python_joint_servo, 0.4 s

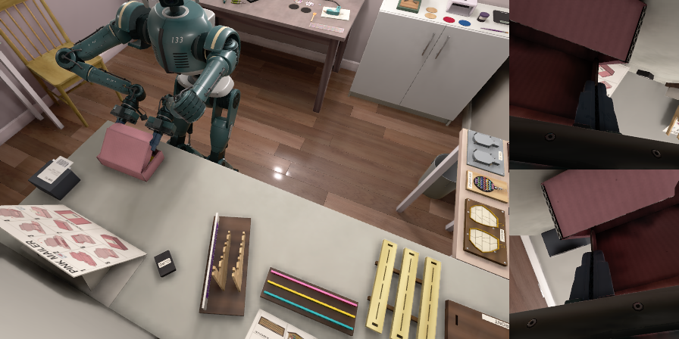R joints 74 38 -117 132 -13 -94 117, 442 -122 94, 94 2 -35, 2 99 11, 1. L joints 91 9 -131 126 16 -108 145, 430 72 96, 93 11 -36, -16 98 -11, 1. Torso joints 372. Base. Camera 868 756 976, -50 -24 -83, -45 89 1
right.servo_j([1.285, 0.663, -2.051, 2.296, -0.235, -1.641, 2.041])
right.gripper.move(0.001)
left.servo_j([1.594, 0.163, -2.290, 2.193, 0.275, -1.889, 2.523])
left.gripper.move(0.001)
torso.move(0.372)
base.move(0.000, 0.000, 0.000)

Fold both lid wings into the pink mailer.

right.servo_j([1.290, 0.672, -2.043, 2.304, -0.211, -1.632, 2.031])
right.gripper.move(0.015)
left.servo_j([1.588, 0.157, -2.294, 2.181, 0.279, -1.906, 2.526])
left.gripper.move(0.000)
